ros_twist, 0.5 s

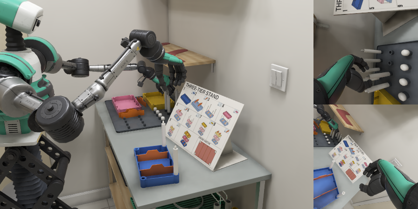R 553 -176 398, 12 11 -99, 75 64 16, 29, tips 15 25 124, 21 69 125, 4 69 125, -12 70 122, -28 72 109. L 651 484 152, 27 49 -83, -87 50 1, 32, tips 15 -23 124, 24 -70 125, 6 -70 125, -10 -40 66, -22 -39 60. Base. Camera 380 -1168 694, 12 93 -34, 99 -14 -4

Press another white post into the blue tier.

right_twist: {linear: {x: 0.000, y: 0.000, z: 0.000}, angular: {x: 0.00, y: 0.00, z: 0.00}}
right_gripper: {position: 0.030}
right_thumb: {thumb_x: 0.000, thumb_y: 0.000, thumb_z: 0.000}
right_index: {index_x: 0.000, index_y: 0.000, index_z: 0.000}
right_middle: {middle_x: 0.000, middle_y: 0.000, middle_z: 0.000}
right_ring: {ring_x: 0.000, ring_y: 0.000, ring_z: 0.000}
right_little: {little_x: 0.000, little_y: 0.000, little_z: 0.000}
left_twist: {linear: {x: 0.020, y: 0.034, z: -0.057}, angular: {x: 0.00, y: 0.00, z: 0.00}}
left_gripper: {position: 0.032}
left_thumb: {thumb_x: 0.000, thumb_y: 0.000, thumb_z: 0.000}
left_index: {index_x: 0.000, index_y: 0.000, index_z: 0.000}
left_middle: {middle_x: 0.000, middle_y: 0.000, middle_z: 0.000}
left_ring: {ring_x: 0.000, ring_y: 0.000, ring_z: 0.000}
left_little: {little_x: 0.000, little_y: 0.000, little_z: 0.000}
cmd_vel: {linear: {x: 0.000, y: 0.000}, angular: {z: 0.000}}
